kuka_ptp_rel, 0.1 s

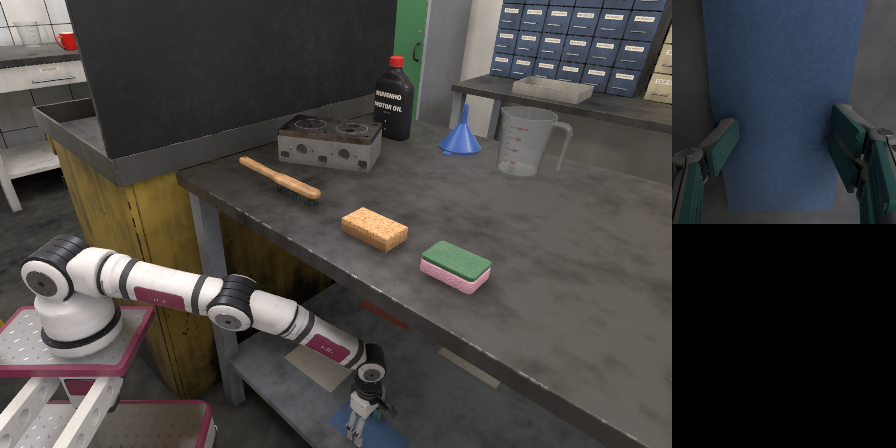R joints 100 92 14 35 -18 53 -134, 304 -690 242, 0 -1 -100, -70 71 -1, 77. Torso joints 20. Camera -402 -585 1281, 86 -2 -50, -2 -100 1

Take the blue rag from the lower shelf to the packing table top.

GRIP(76.9)
